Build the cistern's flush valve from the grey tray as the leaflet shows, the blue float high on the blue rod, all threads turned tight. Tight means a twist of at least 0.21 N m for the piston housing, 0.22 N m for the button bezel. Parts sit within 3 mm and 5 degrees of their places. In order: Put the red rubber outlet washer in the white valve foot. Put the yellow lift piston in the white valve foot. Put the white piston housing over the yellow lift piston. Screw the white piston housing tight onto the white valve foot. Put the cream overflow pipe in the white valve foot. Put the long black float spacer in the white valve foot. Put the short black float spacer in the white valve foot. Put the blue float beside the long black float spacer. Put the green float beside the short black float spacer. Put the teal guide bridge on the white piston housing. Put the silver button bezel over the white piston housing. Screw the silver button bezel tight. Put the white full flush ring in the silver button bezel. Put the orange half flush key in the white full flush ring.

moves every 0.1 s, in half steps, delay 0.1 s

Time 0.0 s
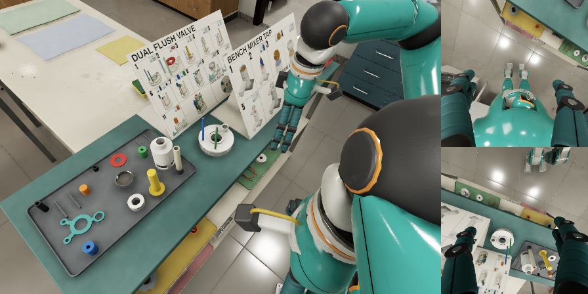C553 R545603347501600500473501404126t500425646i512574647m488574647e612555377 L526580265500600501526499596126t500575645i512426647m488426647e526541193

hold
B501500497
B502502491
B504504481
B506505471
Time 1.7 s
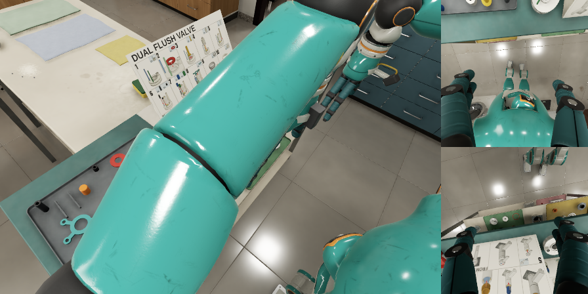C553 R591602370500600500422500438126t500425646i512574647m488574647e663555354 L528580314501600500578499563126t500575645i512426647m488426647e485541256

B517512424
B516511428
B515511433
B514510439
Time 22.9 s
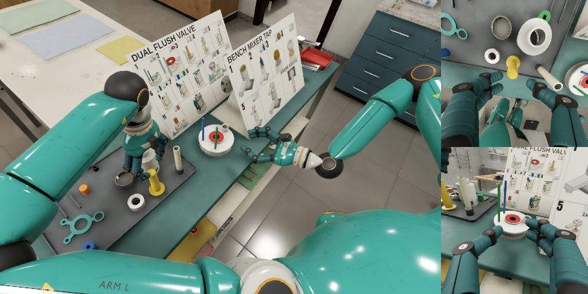C553 R532642362416524548545482588037t500472646i512527647m488527647e630584369 L462627330500600500554500584038t500529645i512473646m488473646e442572258

L496516502t500499500i500501500m500501500
L492532499t500495499i500503499m500503499
L494540497t500499500i500501500m500501500
L498538500t500496500i500503500m500503500
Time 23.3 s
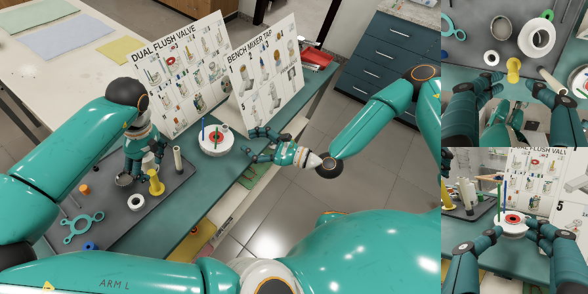C553 R532642362416524548545482588037t500472646i512527647m488527647e630584369 L461633329500600500554500584034t500526645i512475646m488475646e441573258

L500532500t500500501i500500501m500500501
L500524500t500496500i500503500m500503500
L500514500t500501500i500500501m500500501
Lt500501500
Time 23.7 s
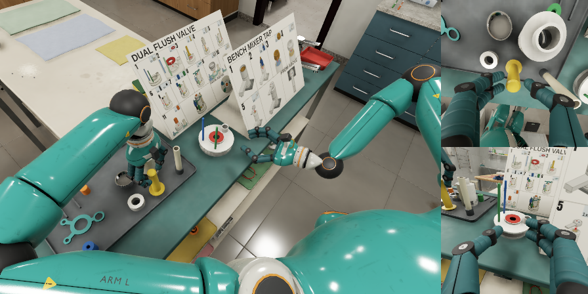C553 R532642362416524548545482588037t500472646i512527647m488527647e630584369 L461638329500600500554500584030t500524645i512476647m488476647e441574258

Li500499500m500499500
hold
Lt500496500i500505499m500505499
Li500505500m500505500
Lt500495500i500505500m500505500
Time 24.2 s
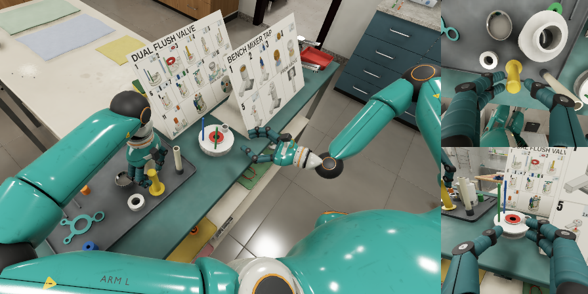C553 R532642362416524548545482588037t500472646i512527647m488527647e630584369 L461638329500600500554500584027t500523645i512479646m488479646e441574258

Lt500495500i500505500m500505500
Lt500496500i500505500m500505500
Lt500495500i500505500m500505500
Lt500500501i500505500m500501500
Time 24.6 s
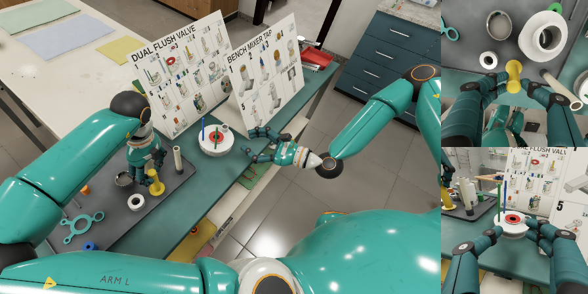C553 R532642362416524548545482588037t500472646i512527647m488527647e630584369 L461638329500600500554500584017t500518646i512484647m488483647e441574258

Lt500501500i500505500
Lt500495498i500503499m500504499
Lt500489496i500505498m500508498
L500496500t500491497i500503498m500506498
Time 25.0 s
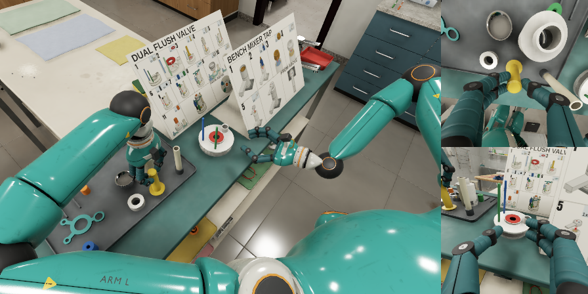C553 R532642362416524548545482588037t500472646i512527647m488527647e630584369 L461638329500600500554500584016t500518645i512486647m488484647e441574258

L500478500t500491497i500505498m500507498
L502454500500498500500i500506497m500507497
L506424505500486500500
L509402511500472500500
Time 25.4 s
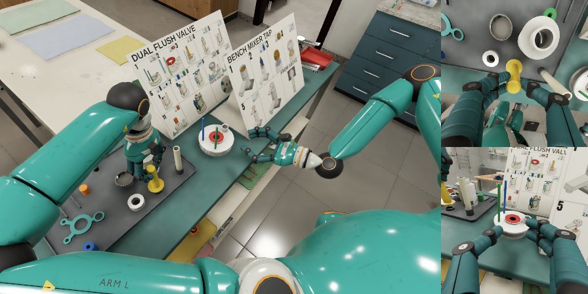C553 R532642362416524548545482588037t500472646i512527647m488527647e630584369 L462629330500600500550500586015t500517645i512486646m488484646e442572258

L522396524500458500500e515466534
L534402538498446500500t500490496i500506498m500508498
L547414549498440500500t500488495i500507497m500509497
L556432558500436500500t500487495i500508497m500510497
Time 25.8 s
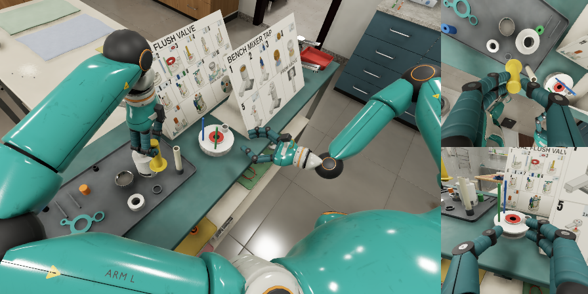C553 R532642362416524548545482588037t500472646i512527647m488527647e630584369 L468608337500600500515500599014t500517645i512486646m488484647e445565268

L562448565500434502500m500510496
L563458569500434502500t500488495i500509497
L567468571500434500500
L569478575500432500500e557466574
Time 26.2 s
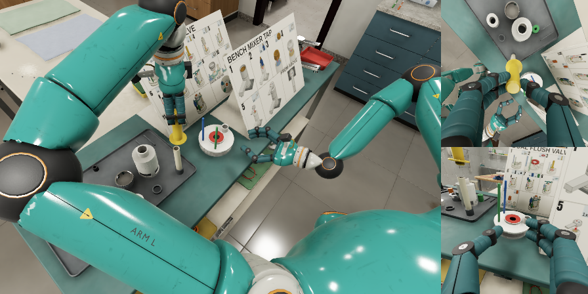C553 R532642362416524548545482588037t500472646i512527647m488527647e630584369 L482598352500600500467500594014t500516645i512486646m488484646e454557285

L573488578502434500500e565468575
L574494580502438500500
L573506578502446500500
L565514571502456500500
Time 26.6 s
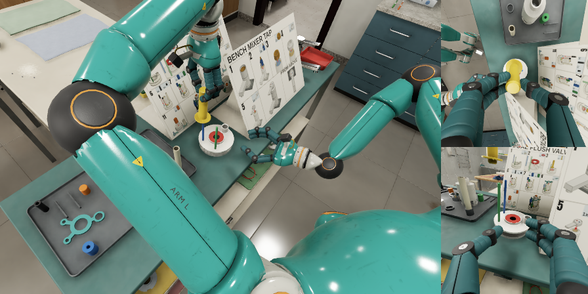C553 R532642362416524548545482588037t500472646i512527647m488527647e630584369 L498597369500600500429500570014t500516645i512486646m488484646e469552302

L547522551502470500500
L529524531500482500500
L513514513500492500500t500490496i500507498m500509497
Lt500492497i500506498m500507497
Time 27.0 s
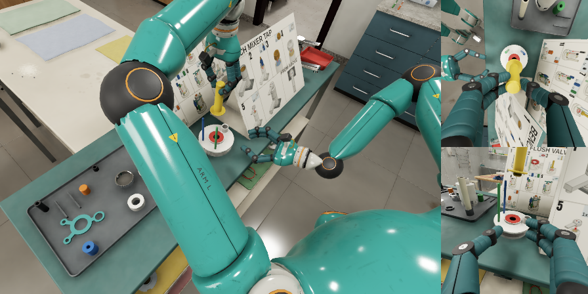C553 R532642362416524548545482588037t500472646i512527647m488527647e630584369 L505601377500600499419500558014t500516645i512485646m488484646e476553310

L498500500502500500500
hold
L500502500m500508498
L498518502498500498500
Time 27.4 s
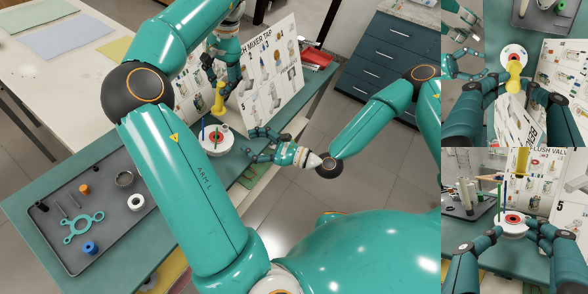C553 R532642362416524548545482588037t500472646i512527647m488527647e630584369 L505601377500600500419500558015t500516645i512485646m488484646e476553309

L496540502498500496500
L496562502498500496500
L500572500
L500578500e487520505
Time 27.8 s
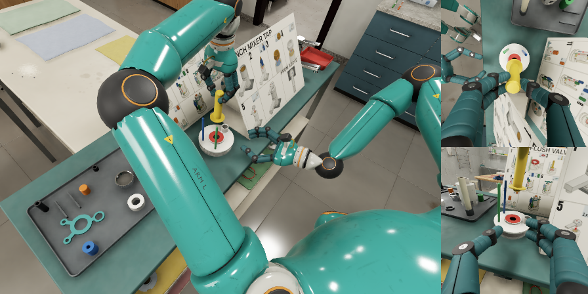C553 R531642362416524548545482588037t500472646i512527647m488527647e630584369 L504613377502600499419502558015t500516645i512485646m488484647e473558310

L500576500e489520505
L500560500
L498544500m500508497
L500520500
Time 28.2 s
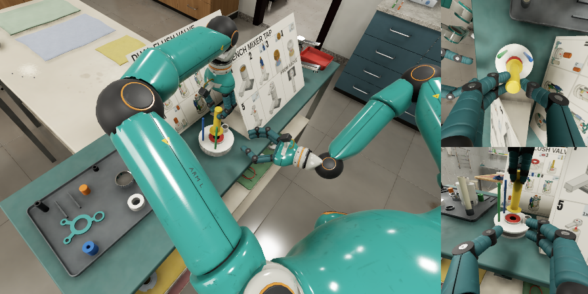C553 R532642362416524548545482588037t500472646i512527647m488527647e630584369 L504626378502600499419502558015t500516645i512485646m488484647e471562311

hold
hold
hold
L500510500
L500520498500500498500
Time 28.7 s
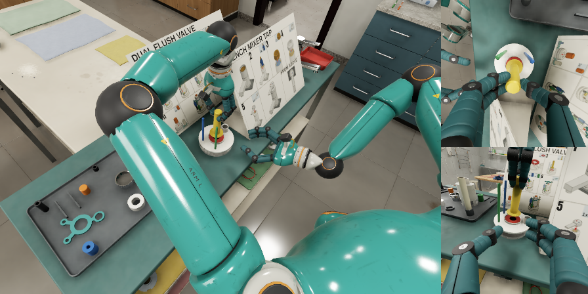C553 R532642362416524548545482588037t500472646i512527647m488527647e630584369 L504628378502600499419502558015t500517645i512485646m488484647e470563311

L500522498
L500516500
L502514500
L502514500
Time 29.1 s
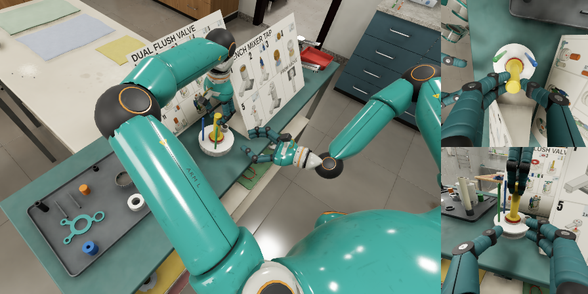C553 R532642362416524548545482588037t500472646i512527647m488527647e630584369 L504632377503600499419503558015t500517645i512485646m488484647e470565312

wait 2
Lt500491497i500507498m500509497
Lt500492497i500506498m500508497
L500500500t500490496i500507497m500509496
L500486500t500489496i500509497m500510496
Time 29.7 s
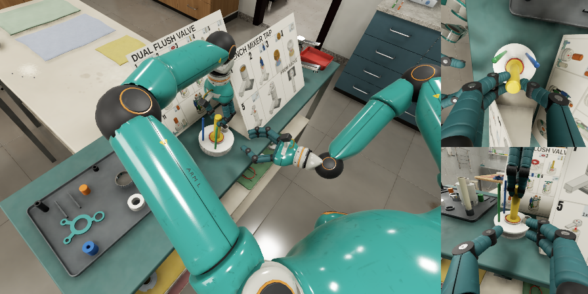C553 R532642362416524548545482588037t500472646i512527647m488527647e630584369 L505633377503600499419503558014t500516645i512485646m488484646e469565312

L500472500t500490497i500507498m500509497
L500476500t500492497i500506498m500508498
hold
hold
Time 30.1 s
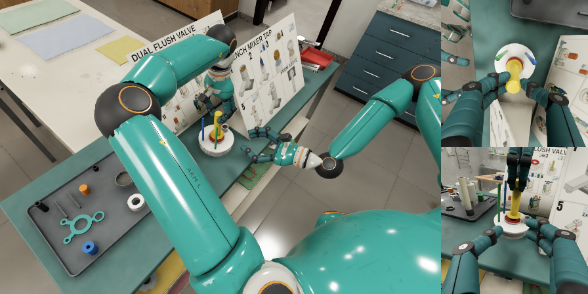C553 R532642361416524548545482588037t500472646i512527647m488527647e630584369 L505629377503600499419503558015t500517645i512485646m488484647e470564311

L500504500502500504500
L502508498501500506500
L502510498502500504500
L500512498
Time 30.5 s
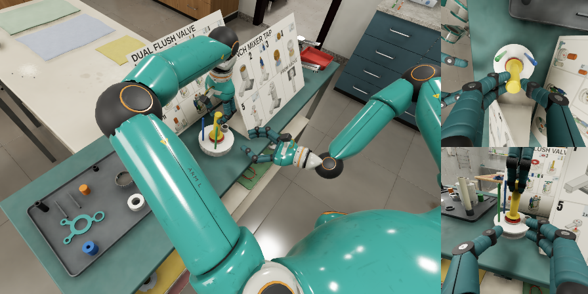C553 R532642362416524548545482588037t500472646i512527647m488527647e630584369 L505630377500600500419500558015t500517645i512485646m488484647e470563312

L498512500
L500512500
hold
hold
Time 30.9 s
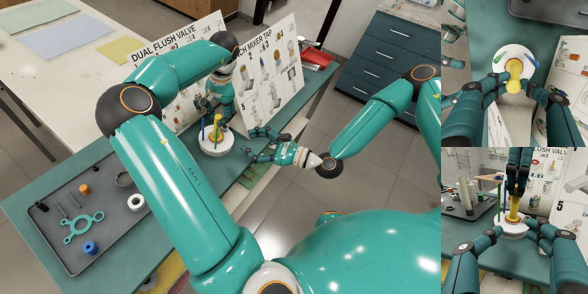C553 R532642362416524548545482588037t500472646i512527647m488527647e630584369 L505633377500600500419500558015t500517645i512485646m488484647e470564312

Lm500508497
hold
Rt500496500i500504500m500504500 Lt500494498i500504499m500506498
Rt500494500i500506500m500506500 Lt500498499i500501499m500502499
Ri500506500m500506500 Lt500501500i500499500m500499500
Lt500502500i500498500m500498500
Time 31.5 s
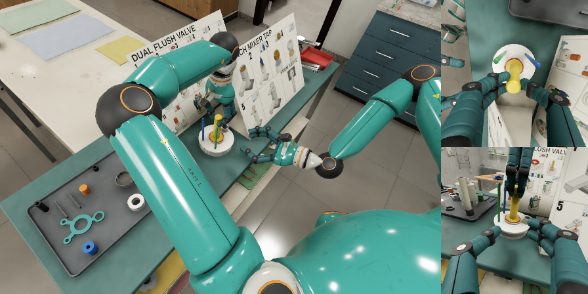C553 R532642362416524548545482588047t500467646i512531647m488531647e630584369 L505633377500600500419500558017t500518645i512485646m488483647e470564312

Lt500503500i500497500m500497500
Lt500504500i500496500m500496500
Lt500511500i500487500m500488500
Lt500512500i500486500m500487500
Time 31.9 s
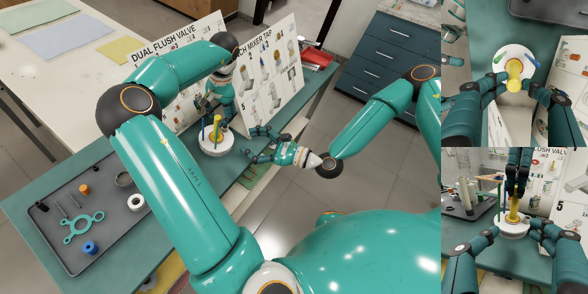C553 R532642362416524548545482588049t500466646i512533647m488533647e630584369 L505633377500600500419500558028t500523646i512479647m488478647e470564312

hold
Lt500505500
hold
hold
R498500502 L500496500
